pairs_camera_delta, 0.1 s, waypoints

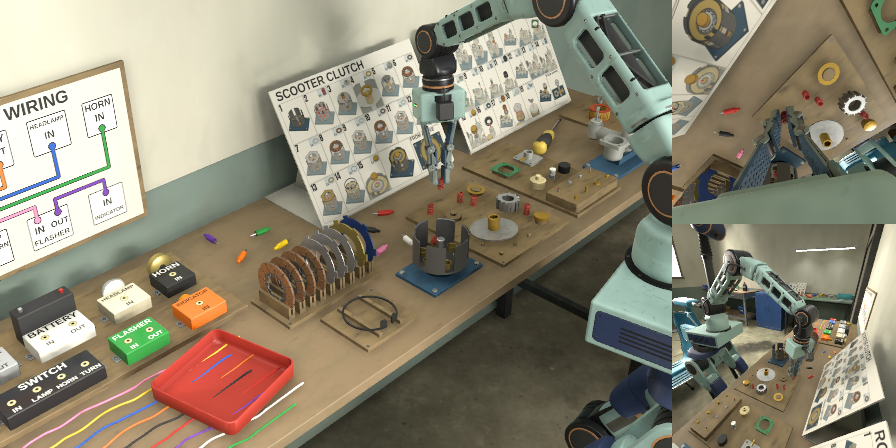R 217 -106 1803, 6 92 38, 98 -14 17, 12. Base. Camera 1778, -2 -85 -53

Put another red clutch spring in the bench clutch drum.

position x=+0 y=-8 z=-25 rotation rx=-0.1 ry=-0.4 rz=-0.3 grip=-3 | base forward=+0 left=+0 turn_left=+0.0
